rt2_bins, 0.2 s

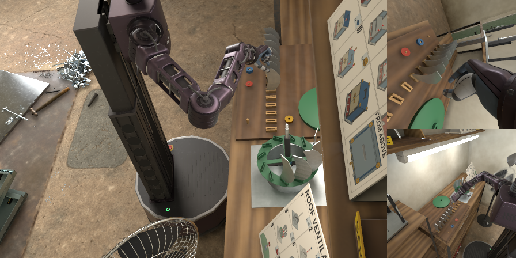R 458 -95 177, 50 -9 -86, 20 98 2, 10, tips 12 24 104, 13 55 105, 5 37 62, -9 34 56, -18 33 50. Base. Camera 379 -1284 1356, -13 62 -77, 98 -2 -18

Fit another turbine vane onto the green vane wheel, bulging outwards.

0 128 141 118 127 131 138 226 128 128 128 128 128 128 128 128 128 128 128 128 128 128 128 128 128 128
